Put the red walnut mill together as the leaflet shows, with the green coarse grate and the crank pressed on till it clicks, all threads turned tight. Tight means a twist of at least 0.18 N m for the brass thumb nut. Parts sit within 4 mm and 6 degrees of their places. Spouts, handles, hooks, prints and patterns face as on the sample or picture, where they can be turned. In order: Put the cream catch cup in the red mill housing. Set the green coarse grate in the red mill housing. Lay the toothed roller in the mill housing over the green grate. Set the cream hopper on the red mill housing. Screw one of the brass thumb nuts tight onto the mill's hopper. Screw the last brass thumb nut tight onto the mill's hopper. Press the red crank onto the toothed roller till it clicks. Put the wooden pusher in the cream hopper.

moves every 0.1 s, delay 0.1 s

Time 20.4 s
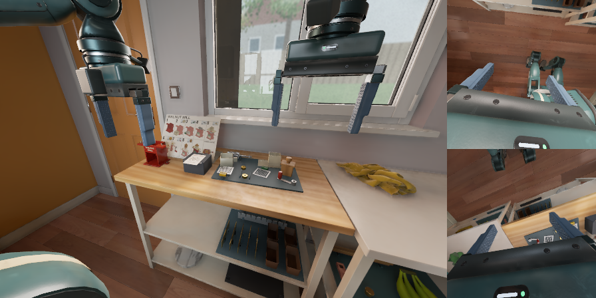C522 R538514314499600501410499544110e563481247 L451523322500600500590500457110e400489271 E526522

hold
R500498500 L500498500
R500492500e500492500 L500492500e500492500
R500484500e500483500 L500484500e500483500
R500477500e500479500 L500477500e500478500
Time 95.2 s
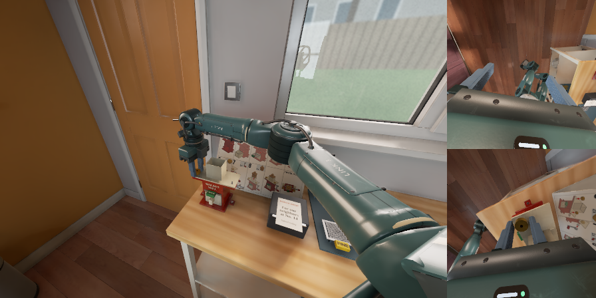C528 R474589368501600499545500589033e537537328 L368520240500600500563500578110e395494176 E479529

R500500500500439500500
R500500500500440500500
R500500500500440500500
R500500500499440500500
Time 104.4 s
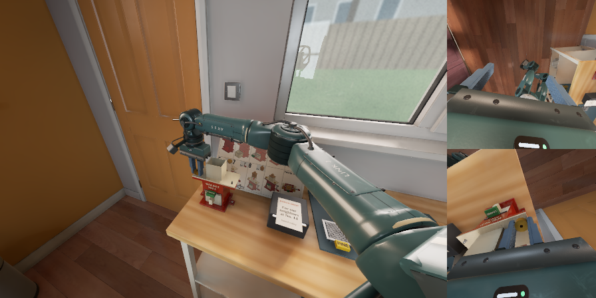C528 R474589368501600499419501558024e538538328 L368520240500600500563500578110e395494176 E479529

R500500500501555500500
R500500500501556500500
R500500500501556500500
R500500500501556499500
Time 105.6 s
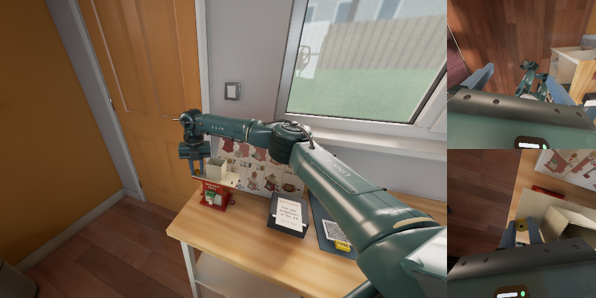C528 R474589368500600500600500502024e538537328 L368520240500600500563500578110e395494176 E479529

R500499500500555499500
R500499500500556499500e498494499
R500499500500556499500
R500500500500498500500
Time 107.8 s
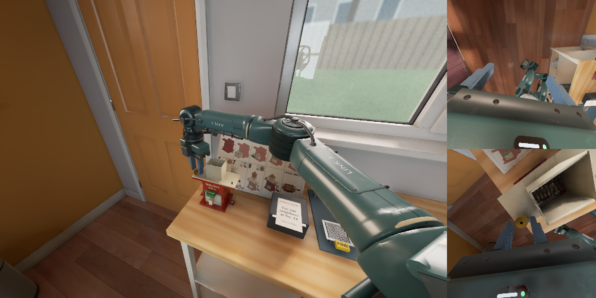C528 R474585368500600500573500432035e538535328 L368521240500600500563500578110e395494176 E479529

R505460499500495500500
R514462497500489500500
R527470495500481500500
R539481494500473500500
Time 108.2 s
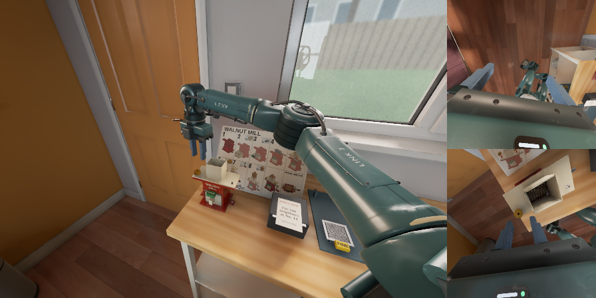C528 R479568367500600500581500442035e540527327 L368521240500600500563500578110e395494176 E479529

R549491492500465500500
R553501491500461499504
R555508490500460499500
R555514490499460499500
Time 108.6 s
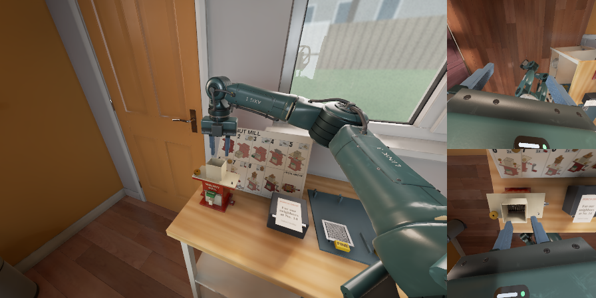C528 R497565364500600501599500483038e561526327 L368521240500600500563500578110e395494176 E479529

R554517490499460500500
R552519491500460500500
R551521491500460499500
R550523491500460499500
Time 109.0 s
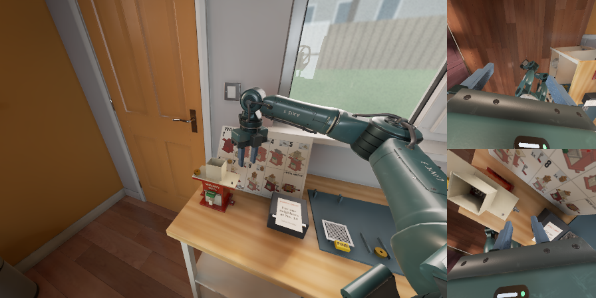C528 R521573359499600500590500543039e584532321 L368521240500600500563500578110e395494176 E479529

R551525491500459499500
R551525491499459499500
R549526491499459499500
R544524492500463500500
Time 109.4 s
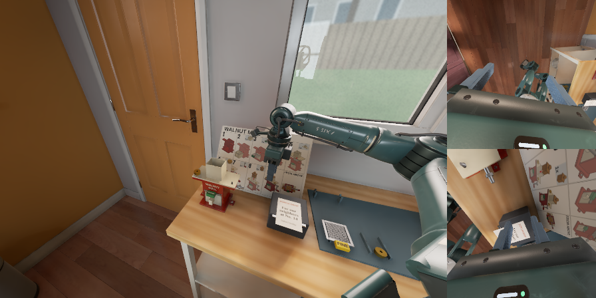C528 R545585355500600500543500590039e602539310 L368521240500600500563500578110e395494176 E479529

R539521493500468500500
R530516494500475499500
R518511496500484499500
R509505499500492499500
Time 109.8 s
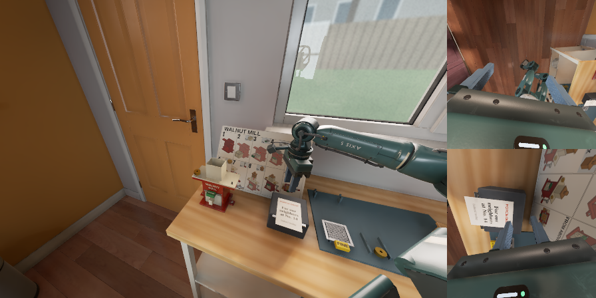C528 R559592352500600500504500600039e613542299 L368521240500600500563500578110e395494176 E479529

R503502500
hold
hold
hold
B500500496
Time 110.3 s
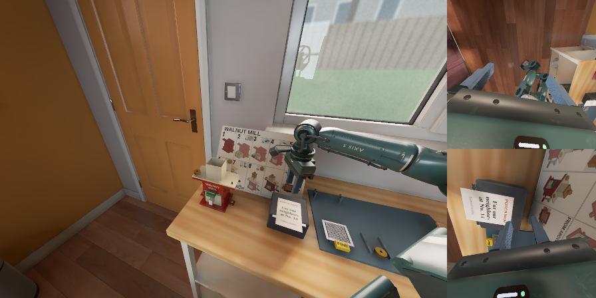C528 R562594352500600500497500600039e614543297 L368521240500600500563500578110e395494176 E479529

B500500485
B499501469
R501500500 B499501453
B499501442
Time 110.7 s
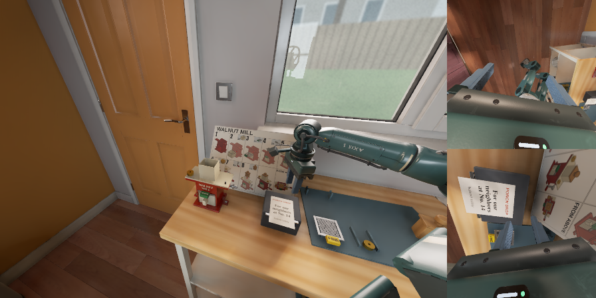C528 R562594352500600500497500600039e614543297 L368521240500600500563500578110e395494176 E479529

B499501434
B498501430
B498501432
B499501439
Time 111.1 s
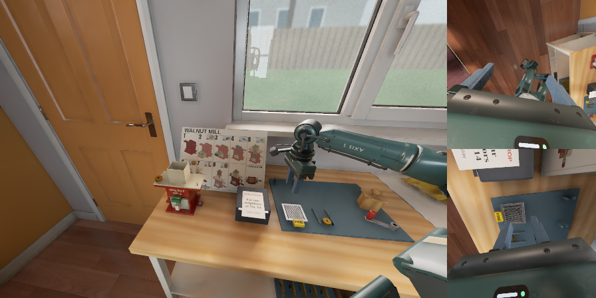C528 R562594352500600500497500600039e612543300 L368521240500600500563500578110e396494173 E479529

B499501449
B499501461
B500500478
hold
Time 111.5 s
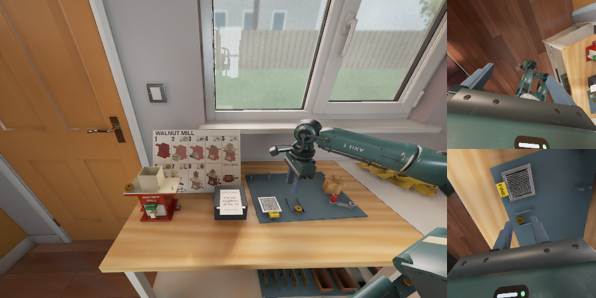C529 R562594351500600500497500600039e614543297 L368521240500600500563500578110e395494176 E479529

hold
hold
hold
hold
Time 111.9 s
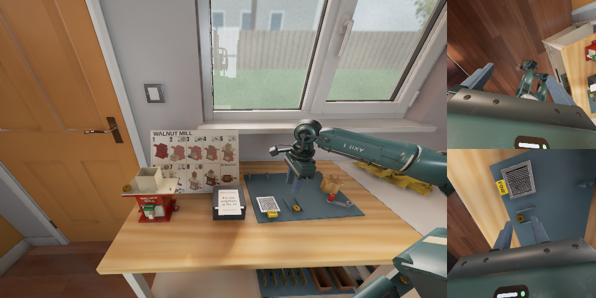C528 R562594352500600500497500600039e614543297 L368521240500600500563500578110e395494176 E479529

R504506499
R509513498
R514520496
R517524496
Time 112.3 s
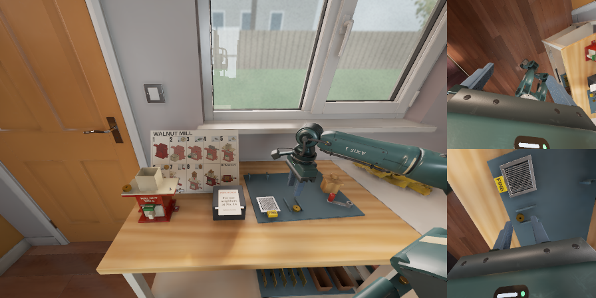C528 R564598351500600500497500600039e615543296 L368521240500600500563500578110e395494176 E479529

R515521497500499500500
R511515497
R506508498
hold
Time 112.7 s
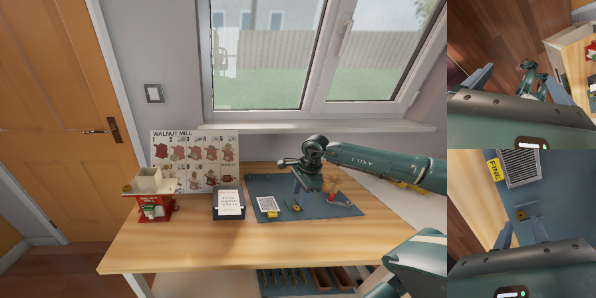C528 R570606349500600500497500600039e617544292 L368521240500600500563500578110e395494176 E479529

hold
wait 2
R500505500
R500511500
R501520499
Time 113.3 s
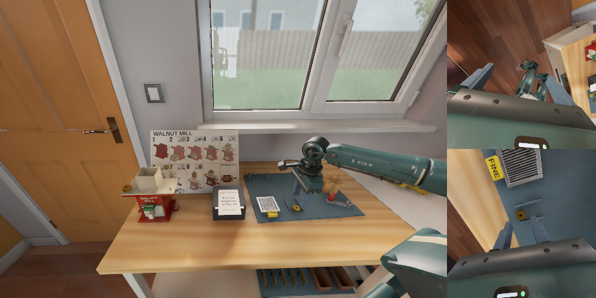C528 R570607349500600500497500600039e618544292 L368521240500600500563500578110e395494176 E479529

R501526499
R500525499
R500520499
R500513499
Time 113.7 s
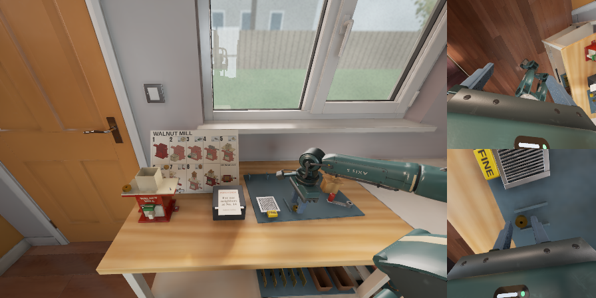C528 R570617349501600500497500600039e617546292 L368521240500600500563500578110e395494176 E479529

R500507500
hold
hold
R500500500500500500476
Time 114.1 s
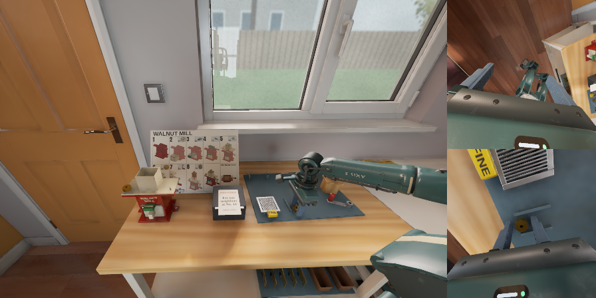C528 R571620349501600500497500600039e617546293 L368521240500600500563500578110e395494176 E479529

hold
hold
hold
hold
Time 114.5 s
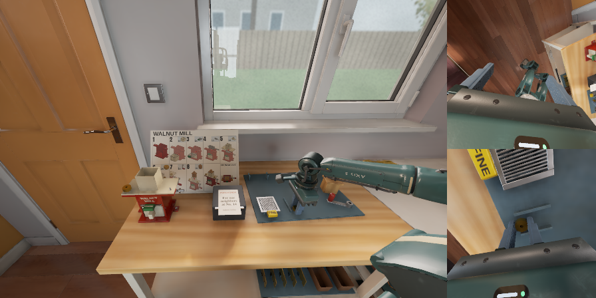C528 R571620349500600500497500600024e617546293 L368521240500600500563500578110e395494176 E479529

hold
R500495500
R499490500500499500500
R494482500500496500500
R487476499500491500500
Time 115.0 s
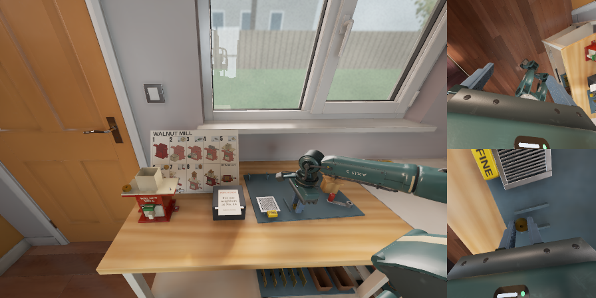C528 R570617349500600500495500600024e617546293 L368521240500600500563500578110e395494176 E479529

R474472499500483500500
R461473499500474500500
R450476499500467500500e480495529
R443479498500463500500
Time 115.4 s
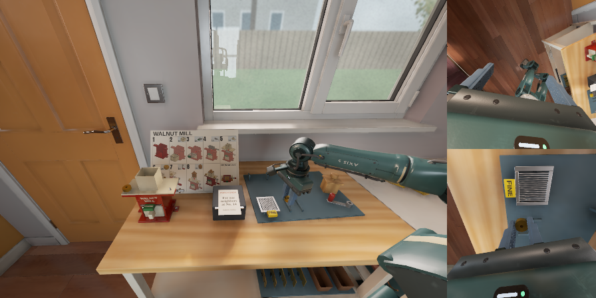C528 R560607349500600501472499596024e614545297 L368521240500600500563500578110e395494176 E479529

R441481498500462499500
R439482498499461499500
R440482498499461500500
R440483498500461500500
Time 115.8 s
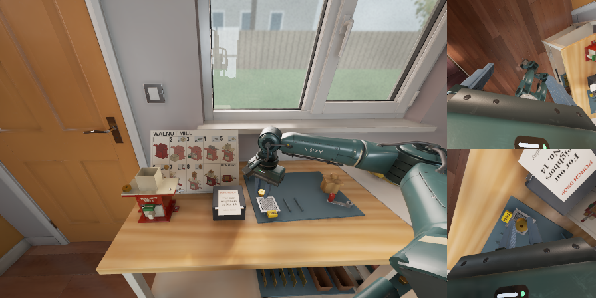C528 R531597348501600500419501559024e600543312 L368521240500600500563500578110e395494176 E479529

R440484498500461500500
R440484498500460500500
R440484498500460500500e448491519
R439484498500460500500e445489515
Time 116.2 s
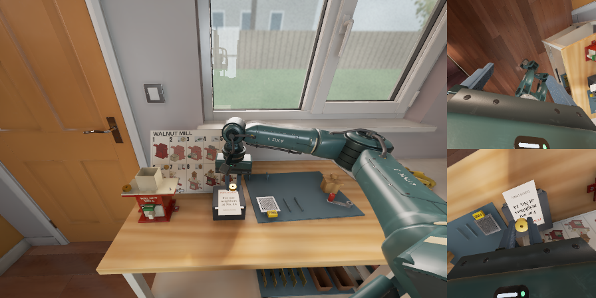C528 R505590347501600500400501502024e579541324 L368521240500600500563500578110e395494176 E479529

R440485498500461500500
R439485499500460501500
R439486498500460500500
R441487498501462500500
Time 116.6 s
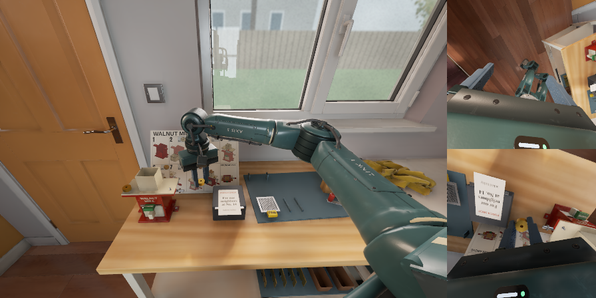C528 R481584347501600500412501452024e553537329 L368521240500600500563500578110e395494176 E479529

R446488498501465500500
R454490499500470500500
R469494500500480500500
R482497500500488501500
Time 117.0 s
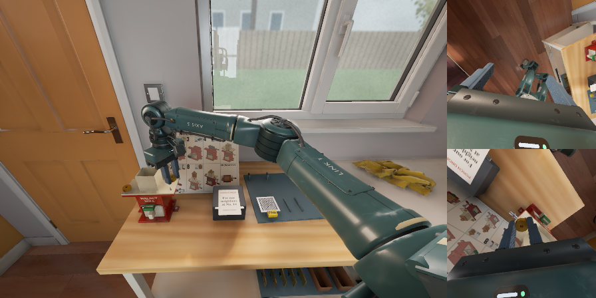C528 R458579346501600500448501415024e529534326 L368521240500600500563500578110e395494176 E479529

R492498500
R498499500
R500500501501500500500
hold
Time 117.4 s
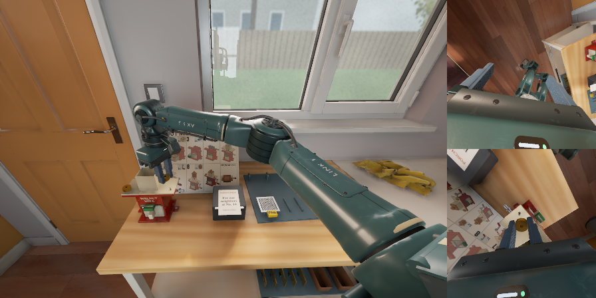C528 R453578346500600501457501410024e524534324 L368521240500600500563500578110e395494176 E479529

R501501500
R502506501
R503512502
R503517502
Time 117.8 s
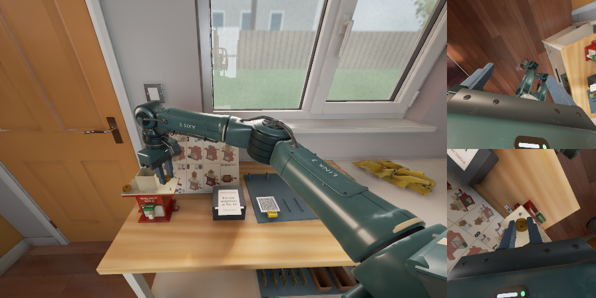C528 R453580346500600501457501410024e525534325 L368521240500600500563500578110e395494176 E479529

R503519501
R502516501
R501511500501500500500
R500508500
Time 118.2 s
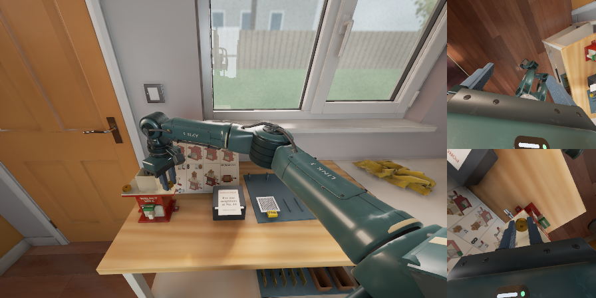C528 R454587347501600501457501410024e526538325 L368521240500600500563500578110e395494176 E479529

R500506500
R500506500499500500500
hold
hold
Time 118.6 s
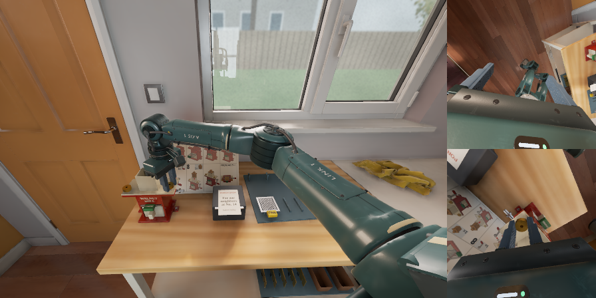C528 R454588347500600502458502409024e526539326 L368521240500600500563500578110e395494176 E479529

R500502500
R500498500
R499497500
R499498499
R499500499
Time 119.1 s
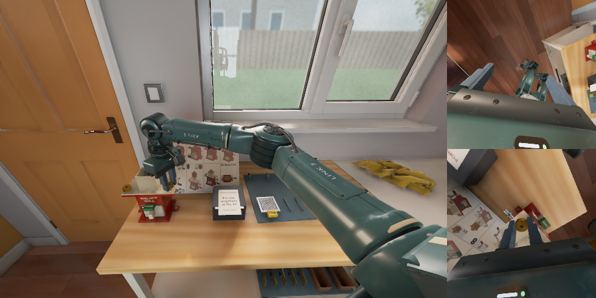C528 R454587347500600501457502410024e526538325 L368521240500600500563500578110e395494176 E479529

R500503500
R500505500
R500505500
hold
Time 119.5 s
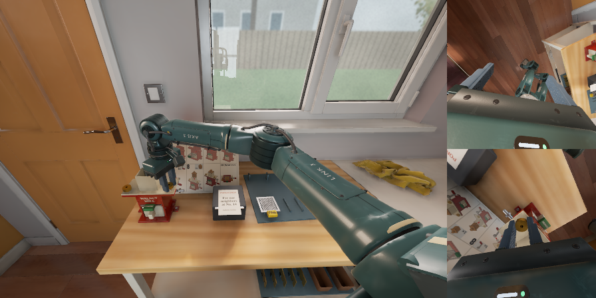C528 R454588346500600502457502410024e526539325 L368521240500600500563500578110e395494176 E479529

hold
hold
hold
R500500499500524500500
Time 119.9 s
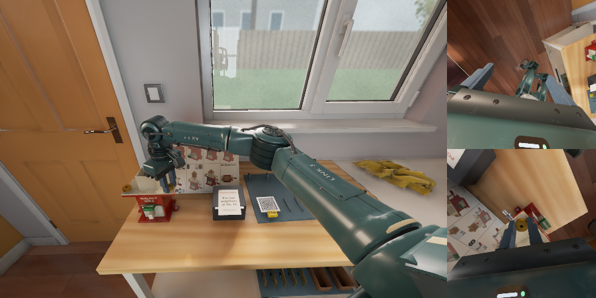C528 R454589347500600501457501410024e526539325 L368521240500600500563500578110e395494176 E479529

R500501499500549501500
R500501499500559501500
R500501499500560501500
R500502499500559502500
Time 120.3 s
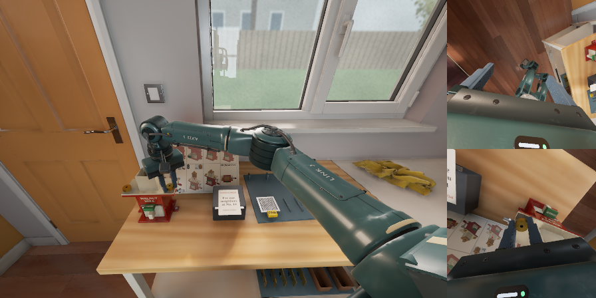C528 R454589346501600502415501448024e526539325 L368521240500600500563500578110e395494176 E479529

R500501499500560502500
R500501499500560502500
R500501500500560502500
R500501500501561502500
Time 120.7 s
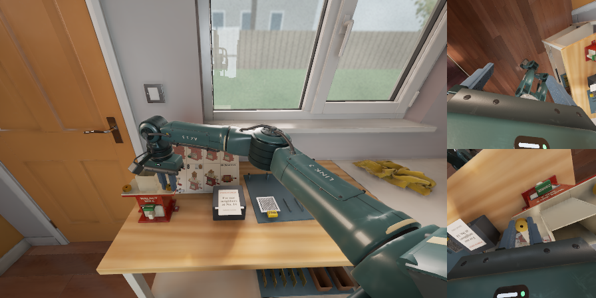C528 R454589346501600501406501533024e525539325 L368521240500600500563500578110e395494176 E479529

R500501500501561502500
R501501500501560502500
R501501500501560502500
R501501500501560502500
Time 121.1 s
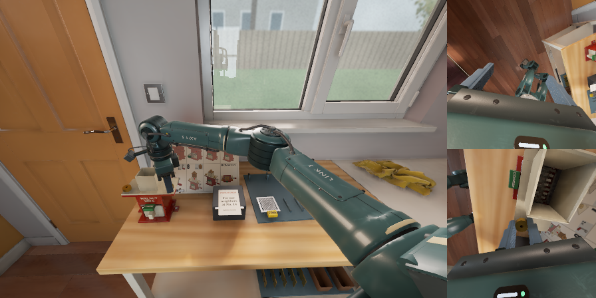C528 R454589347501600501468499595024e525539325 L368521240500600500563500578110e395494176 E479529

R501501500501560502500
R501501500501560501500
R501501499500559501500
R501501499500560501500e502495500
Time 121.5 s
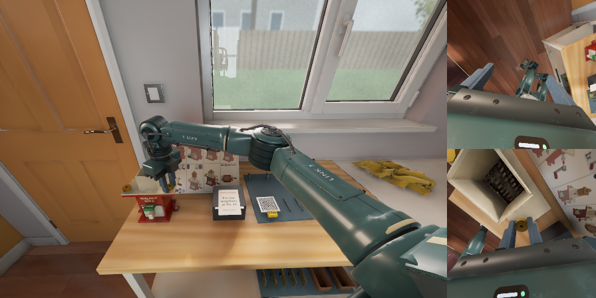C528 R453589347500600501554499584024e525539325 L368521240500600500563500578110e395494176 E479529

R501501499500561502500
R501501499500560502500
R501501499500560502500
R501501499500559502500
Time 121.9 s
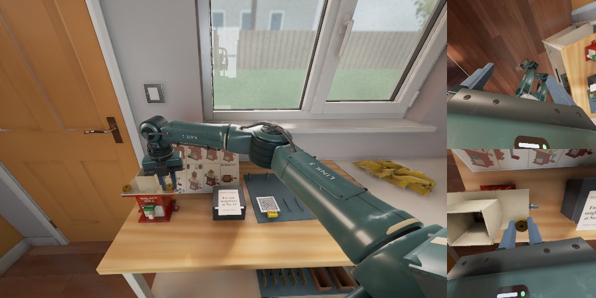C528 R454589347501600502600499510024e526538325 L368521240500600500563500578110e395494176 E479529

R501501499500560502500
R501501499500560502500
R501501498500560502500
R501501498501560502500
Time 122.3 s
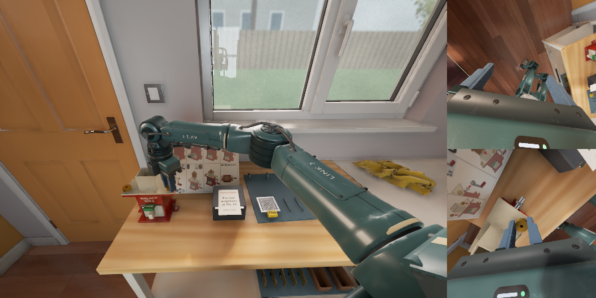C528 R454589347501600501571500429024e525537325 L368521240500600500563500578110e395494176 E479529

R501501498501556502510
R501501499501535502509
R501501499501513501500
hold
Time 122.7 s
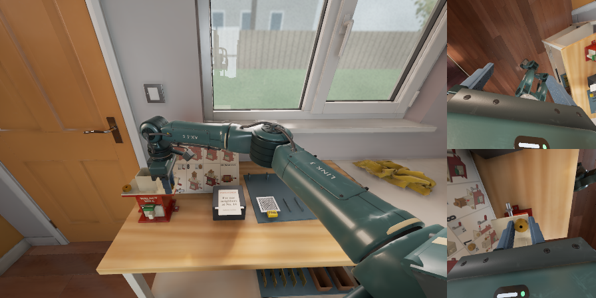C528 R454590346501600501504501400033e526537325 L368521240500600500563500578110e395494176 E479529

R499500501500496500500
R499499501500475500500
R499499500500452500500
R499499500500442499500
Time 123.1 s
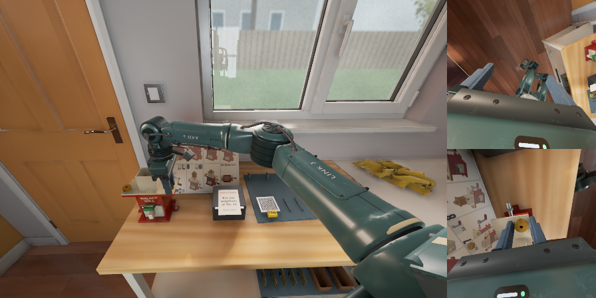C528 R454589347500600502517502401033e526537325 L368521240500600500563500578110e395494176 E479529

R499500500500441499500
R500500500500440499500
R501500500500440499500
R500500500501440499500
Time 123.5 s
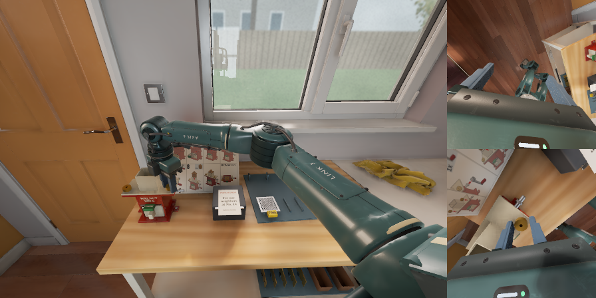C528 R454589347500600501587501450033e526538325 L368521240500600500563500578110e395494176 E479529

R500500500501440499500
R500500500500441498500
R500500500500440498500
R500500500500440499500
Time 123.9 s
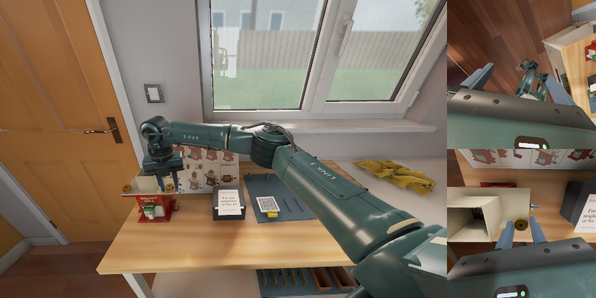C528 R454589347500600502593499537033e526538325 L368521240500600500563500578110e395494176 E479529

R500500500500441499500
R500500500500440499500
R499500500500440499500
R500500500500440499500
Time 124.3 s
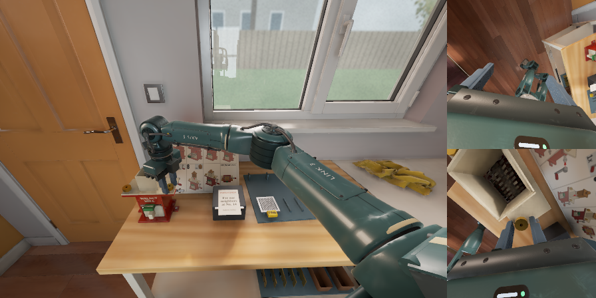C528 R454589347500600502529498596033e526538325 L368521240500600500563500578110e395494176 E479529

R500500500500441499500
R500500500500441499500
R500500500500440499500
R500500500500440499500
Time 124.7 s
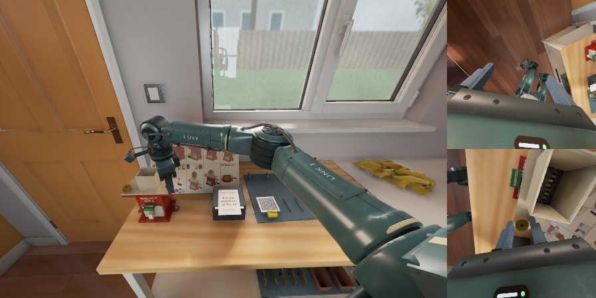C528 R454589347500600502453498588033e526539325 L368521240500600500563500578110e395494176 E479529

R500500500500440499500
R500500500500440498500
R500500500500440498500
R500500500500440499500
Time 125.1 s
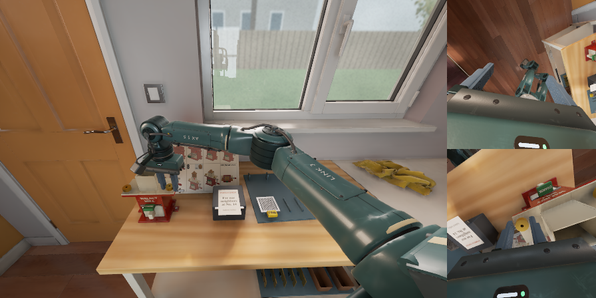C528 R454589347500600501400500507033e526539325 L368521240500600500563500578110e395494176 E479529

R500500500500444499486
R500500500500465499500
R500500500500487500500
hold
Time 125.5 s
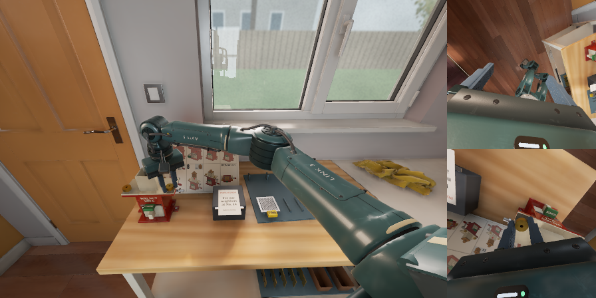C528 R454589347500600501420501439026e526539325 L368521240500600500563500578110e395494176 E479529

R500500500500505500500
R500500500500525500492
R500501500500547501500
R500501500500558501500
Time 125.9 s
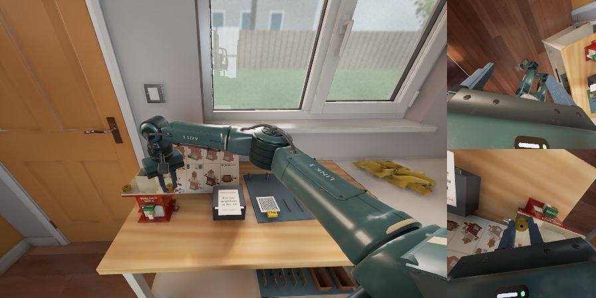C528 R454589347500600501414501448025e526539325 L368521240500600500563500578110e395494176 E479529

R500501500500560502500
R500501500501560502500
R501501500501560502500
R501501500501560502500
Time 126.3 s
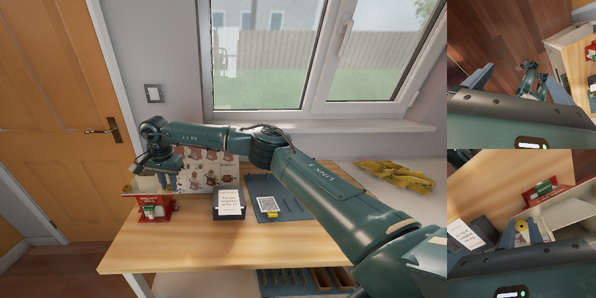C528 R454589346501600501406501533025e525539325 L368521240500600500563500578110e395494176 E479529

R501501500500560502500
R501501500501560502500
R501501500501560502500
R502501500501560502500
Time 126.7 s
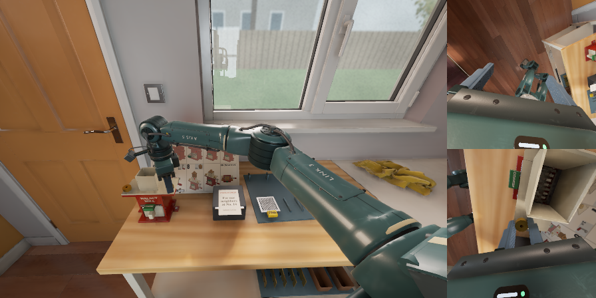C528 R454589347501600501467499595025e525539325 L368521240500600500563500578110e395494176 E479529

R502501499501560501500
R502501499500559501500
R502501499500560501500
R502501499500560501500
